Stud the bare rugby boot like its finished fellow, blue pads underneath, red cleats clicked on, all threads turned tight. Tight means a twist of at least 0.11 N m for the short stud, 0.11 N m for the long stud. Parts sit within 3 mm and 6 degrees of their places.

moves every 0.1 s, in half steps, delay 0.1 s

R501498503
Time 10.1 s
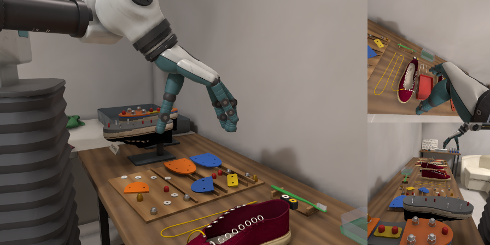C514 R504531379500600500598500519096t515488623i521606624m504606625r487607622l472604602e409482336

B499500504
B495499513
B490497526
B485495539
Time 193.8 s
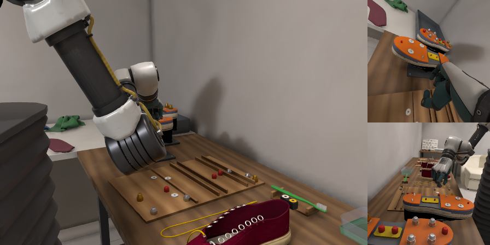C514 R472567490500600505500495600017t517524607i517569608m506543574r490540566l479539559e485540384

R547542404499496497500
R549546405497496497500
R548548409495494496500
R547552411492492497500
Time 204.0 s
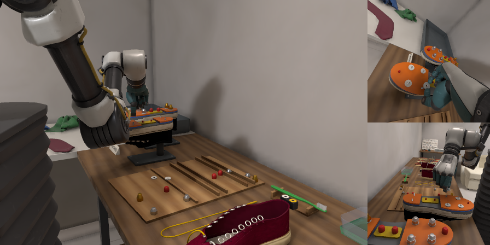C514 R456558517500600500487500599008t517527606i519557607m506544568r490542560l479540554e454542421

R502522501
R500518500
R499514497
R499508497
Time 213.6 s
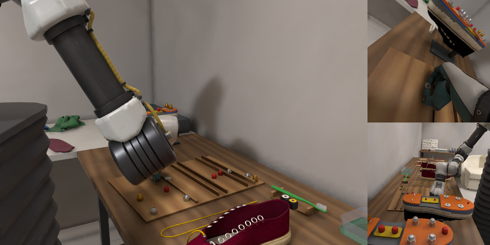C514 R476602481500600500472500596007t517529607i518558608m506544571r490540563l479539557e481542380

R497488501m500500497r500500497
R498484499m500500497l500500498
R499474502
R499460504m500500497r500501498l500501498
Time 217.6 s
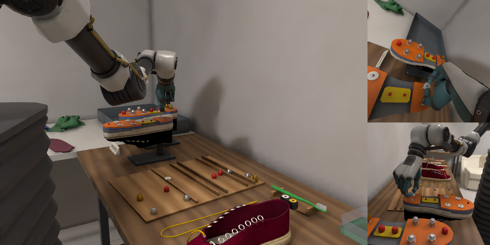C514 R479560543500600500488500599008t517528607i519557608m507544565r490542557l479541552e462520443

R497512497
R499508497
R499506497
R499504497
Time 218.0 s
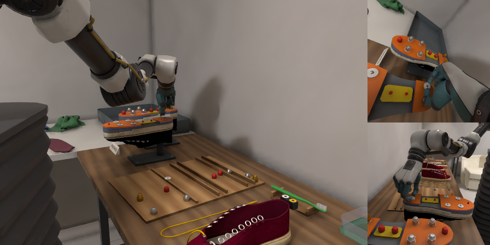C514 R480563543500600500488500599008t517528607i519557608m507544565r490542557l479541552e461521443

hold
hold
hold
R499498497
R499502497
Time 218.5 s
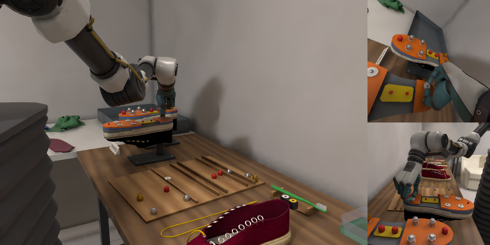C514 R479564543500600500488500599008t517528607i519557608m507544565r490542557l479541552e461521443

R499504497
R499504497
hold
hold
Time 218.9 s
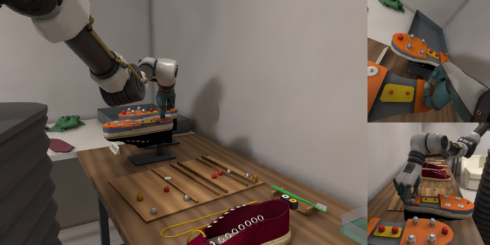C514 R480566543500600500488500599008t517528607i519557608m507544565r490542557l479541552e461521443

hold
Rt500501500i500498499
Rt499500500i500499500
Rt500498500i500502500
Rt500495500i500505500
Rt499491500i498512500m500500502r500500502l500500502
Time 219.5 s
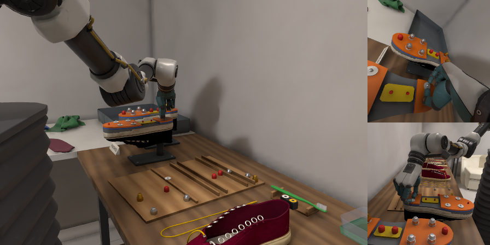C514 R480566543500600500488500599009t517528607i519558608m507544565r490542557l479541552e461521443

Rt499491500m500499506r500500503l500499502
R497496497t499493500i499507500m500500506r500500504l500498505
Rm500500506r500500504
Rt500499500m500500504r500498504l501499504
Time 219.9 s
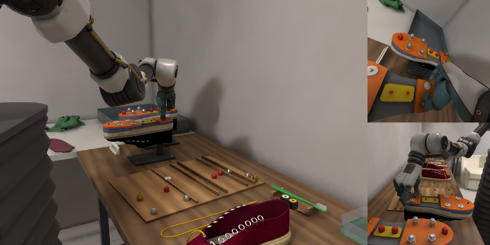C514 R480566543500600500488500599023t516518607i517569608m507544570r490542561l478539556e461521443

R499494497t501501500r500498504
R499490497m500500502
R499484497t501503500l500500501
R496478499t500506500r500500501
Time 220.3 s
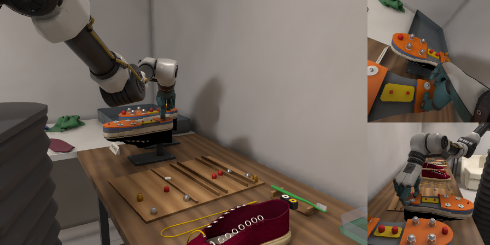C514 R480565543500600500488500599023t517519607i517570608m507543574r490540565l479539559e461521443

R496476499
R497468497501502498500
R498458493501506496500
R498458482505514493500
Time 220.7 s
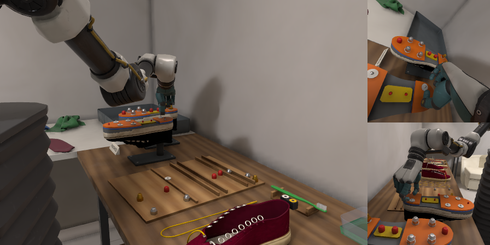C514 R479560543501600500489500599018t517524607i517570608m507544574r490540566l479539559e461521443

R497466467509528488500
R496484447512544483500
R492500433518556479500
R487514423523564478500
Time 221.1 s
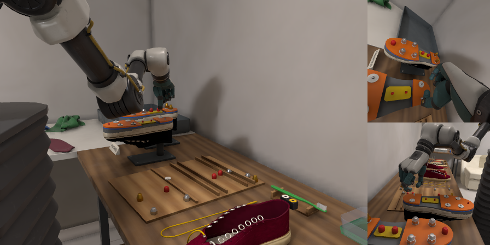C514 R480555536510599506511493599017t517524607i517570608m507544574r490540566l479539559e458533432

R486520416527568478500
R487526408526560480500
R490534399521548484500
R500542394509532493500
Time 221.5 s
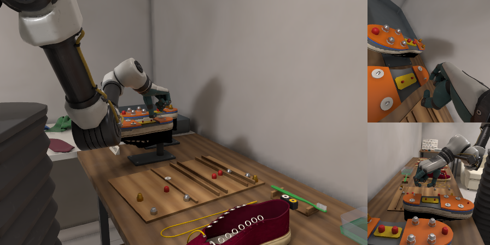C514 R478560519529595515549472583017t517524607i517570608m507544574r490540566l479539559e447547413

R510552395499516504500
R520556399489502513500
R523560400485496518500
R527558403486490521500
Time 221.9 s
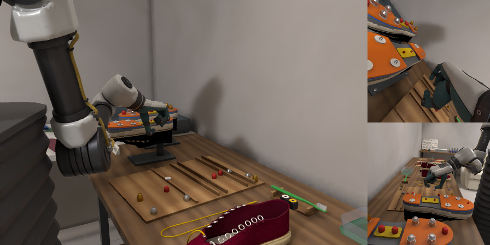C514 R481570498526596511558475578017t517524607i517570608m507544574r490540566l479539559e453551394

R528560406487486525500
R529562413486484527500
R529568425486482527500
R521566448490484522500
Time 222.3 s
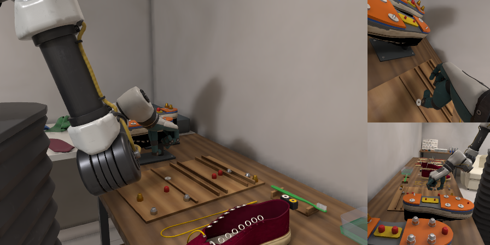C514 R485582481511599505554490584017t517524607i517570608m507544574r490540566l479539559e469548379

R510558472495490513500
R501538492498496506500
R497516501
hold
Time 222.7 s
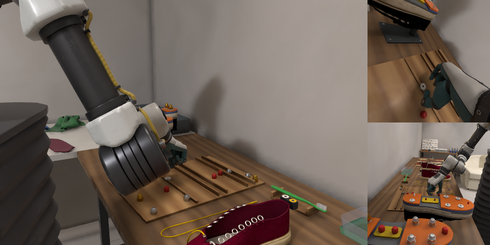C514 R488594474500600501548499588017t517524607i517570608m507544574r490540566l479539559e478543371

hold
hold
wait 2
R497498503
hold
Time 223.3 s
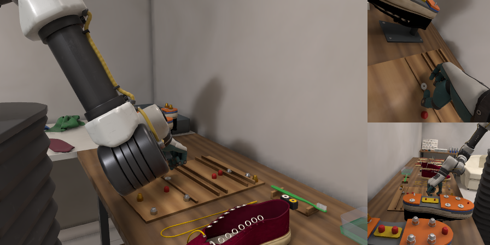C514 R488594474500600500547500588017t517524607i517570608m507544574r490540566l479539559e478544372

hold
R499498502
hold
hold
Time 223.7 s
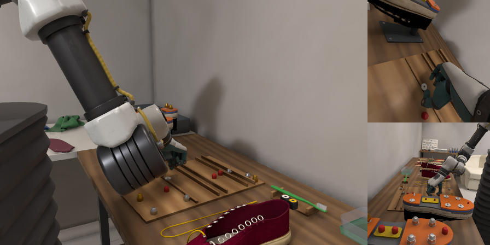C514 R488594475500600500548500588017t517524607i517570608m507544574r490540566l479539559e478544372

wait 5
R498508499
R498518499
R498522499
R497520501
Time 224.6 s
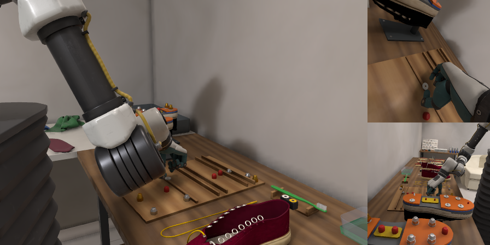C514 R488598474500600500548500588017t517524607i517570608m507544574r490540566l479539559e476544372

R497516501
R498512499
R500506500
hold
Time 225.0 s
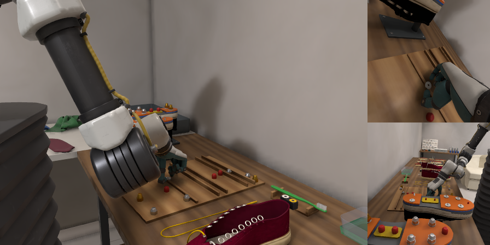C514 R488601475500600500547500588017t517524607i517570608m507544574r490540566l479539559e475545372

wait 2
Rt500502500i500495500
hold
Rt500503500i500495500
Rt501503500i501495500
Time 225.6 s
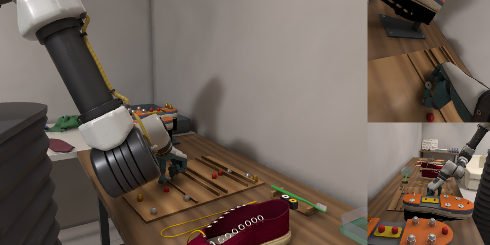C514 R488601475500600500548500588014t517526607i517566608m507544574r490540566l479539559e475545372

Rt501503500i501495500
Rt501503500i501495500
Rt500503500i500495500
Rt500500499i500499500
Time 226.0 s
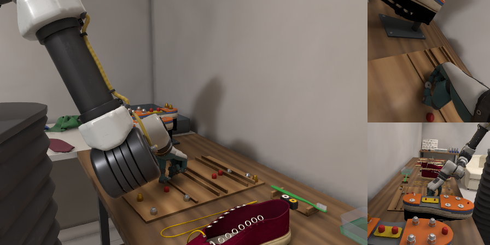C514 R488601475500600500548500588008t518530607i518560608m507544574r490540566l479539559e475545372

Rt500501498i500498498m500500499r500500499l500500499
Rt500503498i501497498m500500497r500500497l501500497
Rt500503499
R497496501t500503499i501496499m500500497r500500497
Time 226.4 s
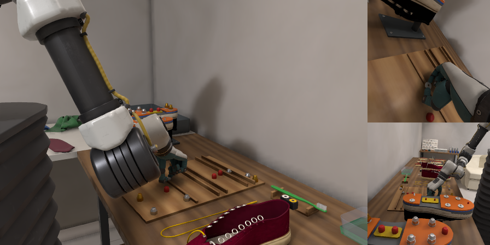C514 R488601475500600500548500588006t518530606i518560608m507544572r490540564l479539558e475545372

R497494501m500500497r500500497l501501497
R497492501m500500497
R498490499m500500497r500500497
R498486499i501495497m500500497r500501497l500501498
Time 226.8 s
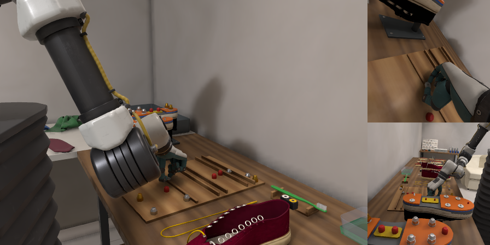C514 R488600474500600500548500588005t518532606i519560609m507544569r490540561l479540554e475545372

R499476502
R499462504m500500497
R498444518500502500500
R495430543i500495497m500501498r500501499l500501499
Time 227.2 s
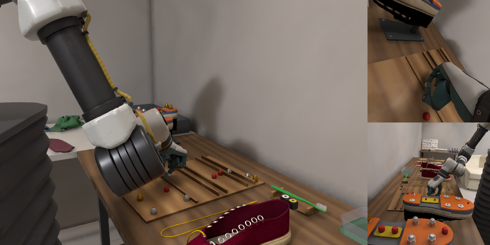C514 R488596475500600500547499588005t518532606i519560609m507544566r490541558l479541553e477544372

R493424568500504500500
R492424582
R491426590498504499500
R491428595
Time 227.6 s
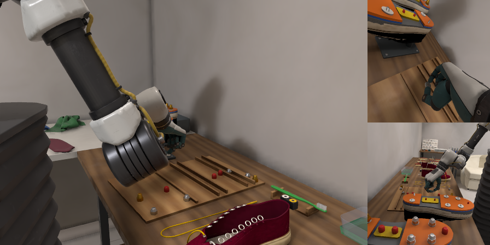C514 R488580488500600500550500587006t518532606i518560608m507545564r490542558l479541552e475545390

R492432593500504500500
R492432593
R492432593
R492432593501502498500
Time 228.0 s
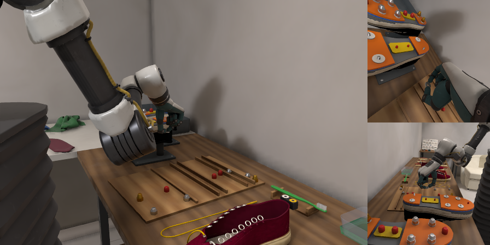C514 R486566508500600500551500586006t518532606i518560608m507545564r490542558l479541552e467542413

R493436591501504498500
R493440589
R492458574500504500500
R492478557
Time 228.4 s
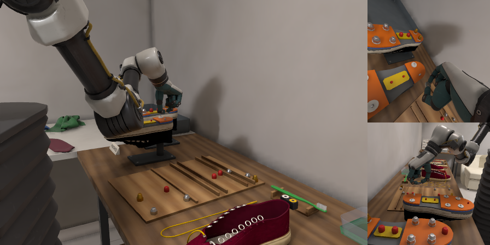C514 R485555527500600500553500585006t518532606i518560608m507545564r490542558l479541552e459532433

R496502535t499500500
R496522516
R499524504
R499512497
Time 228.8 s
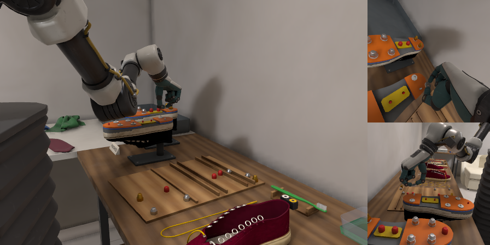C514 R484557534500600499554501584006t518531607i518560608m507545564r490542558l479541552e457529437

R499500497
hold
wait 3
R498494495
hold
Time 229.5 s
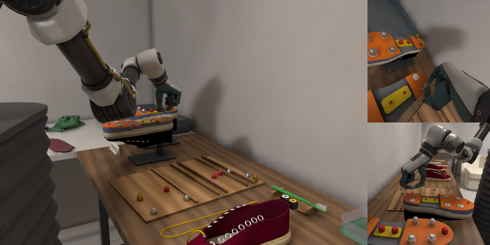C514 R484558534500600500554500584007t518531607i518559608m507545564r490542558l479541552e457530436

hold
hold
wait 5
R499506496
R498516495
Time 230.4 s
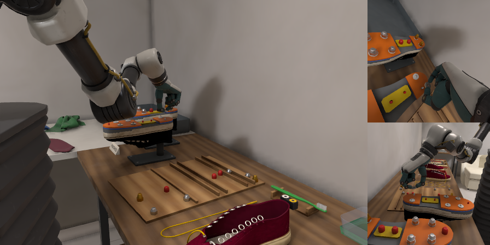C514 R484558533500600500554500584007t518531607i518559608m507545564r490542558l479541552e457530436

R498522495
R497518497
R499514497
R498508499
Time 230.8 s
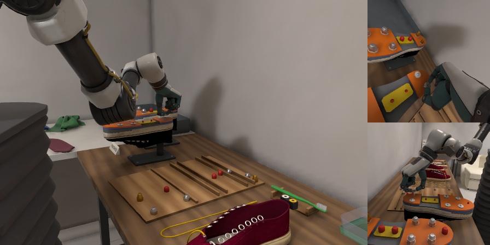C514 R484562533500600500554500584007t518531607i518559608m507545564r490542558l479541552e456531435

R498506499
R497502497
R499500497
hold
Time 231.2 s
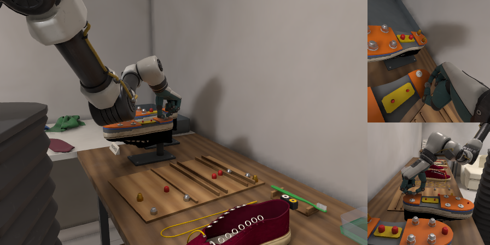C514 R484564533500600500554500584007t518531607i518559608m507545564r490542558l479541552e456531434

hold
hold
R499498497
R499502497
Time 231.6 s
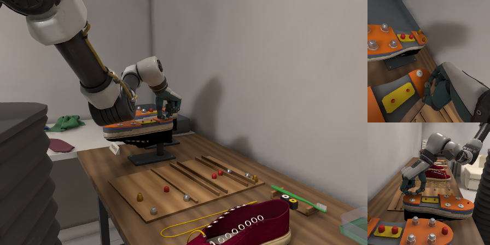C514 R484564533500600500554500584007t518530607i518559608m507545564r490542558l479541552e456531435

R499504497
R499504497
R499502497
hold
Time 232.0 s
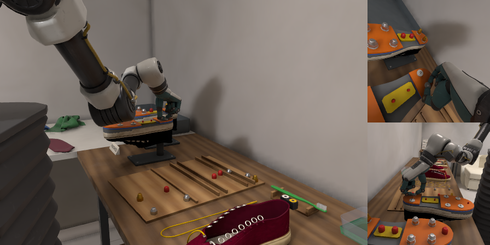C514 R484565533500600500554500584007t518530607i518559608m507545564r490542558l479541552e456532434

hold
hold
hold
hold
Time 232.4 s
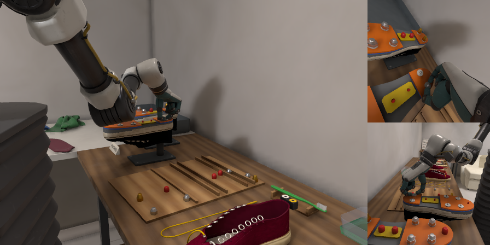C514 R484566533500600500554500584007t518530607i518559608m507545564r490542558l479541552e456532434

hold
hold
hold
Ri500497499
Rt500501500i500499500
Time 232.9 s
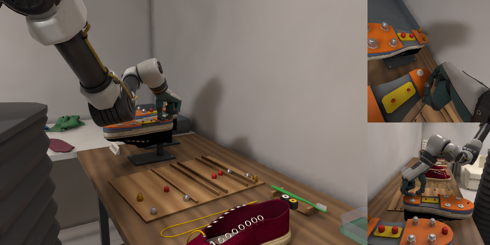C514 R484566533500600500554500584007t518530607i518559608m507545564r490542558l479541552e456532434

Rt500498500i500502500
Rt500495501i500504500
Rt499491500i499510500m500500502r500499502l500499501
Rt499491500m500499505r500500503l500500503
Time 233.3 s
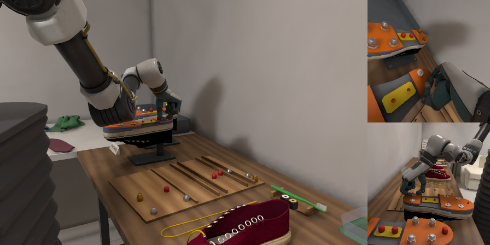C514 R484566533500600500554500584010t518528607i518562608m507545564r490542558l479541552e456532434

Rt499493499m500500506r500499503l500499504
Rt499496499i499503500m500500506
Rt499502500m500500506r500499506l501498505
R498494499t500504499i500497499m500499504r500500505
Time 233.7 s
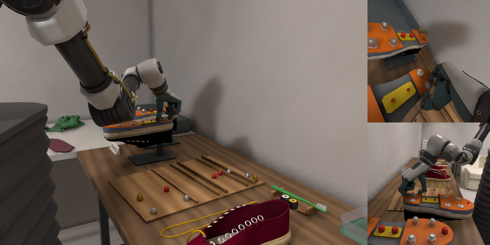C514 R484566533500600500554500584022t517520606i517570607m507544572r490540562l478540557e456532434

R498490499t501511498i502490497m500500499r500500501l501500501
R499484497t502516494i503484493m500500497r500500497l500500497
R497480497t500500501i499504501m500500501r500500501l500500501
R497476497l500500502
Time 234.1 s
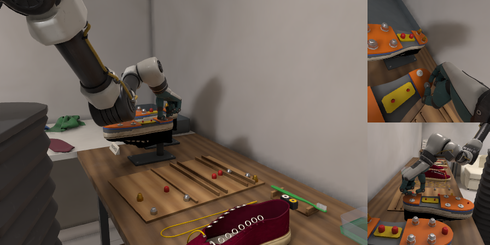C514 R484564533500600500554500584003t518533603i519558603m507544571r490540563l479539557e456532434

R499478497r500500502l500500502
Rr500500501l500500501
R498492499
hold
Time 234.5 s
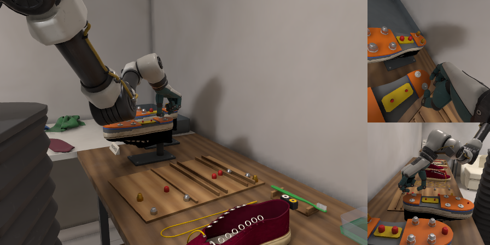C514 R484562533500600500554500584017t517525606i517570607m507544574r490540566l479539560e456531435

hold
hold
Rt501498503i500503505m499500503
Rt501490512i500513514m499504520
Rt500476517i501527517m498522541
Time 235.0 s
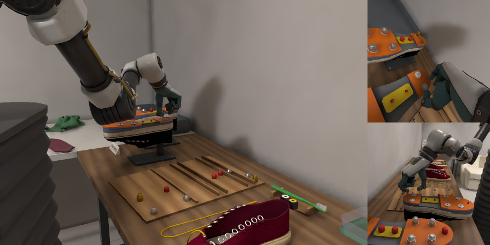C514 R484561533500600500554500584022t518522611i517575614m506543580r490540566l479539560e456531435

Rt499468513i507530511m499547546
Rt498474505i505518503m499551530
Rt498486499i506509499m502543510
Rt499495499m502526501
